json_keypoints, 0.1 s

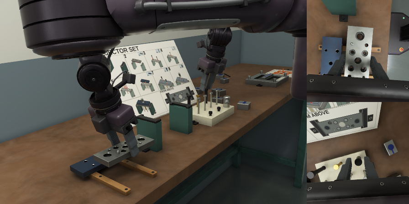R 552 -318 98, 30 -6 -95, -20 -98 0, 29. L 462 218 71, -1 -32 -95, -100 4 0, 56. Base. Camera -15 655 375, 63 -72 -29, -76 -65 -4
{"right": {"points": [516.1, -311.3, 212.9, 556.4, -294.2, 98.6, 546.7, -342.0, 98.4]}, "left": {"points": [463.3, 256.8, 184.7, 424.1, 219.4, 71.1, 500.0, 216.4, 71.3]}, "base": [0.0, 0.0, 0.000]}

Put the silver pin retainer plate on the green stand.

{"right": {"points": [515.7, -312.3, 212.6, 556.0, -295.2, 98.2, 546.4, -343.0, 98.1]}, "left": {"points": [485.4, 237.0, 229.5, 451.5, 199.2, 115.9, 517.3, 196.6, 116.3]}, "base": [-0.1, -0.1, 0.000]}
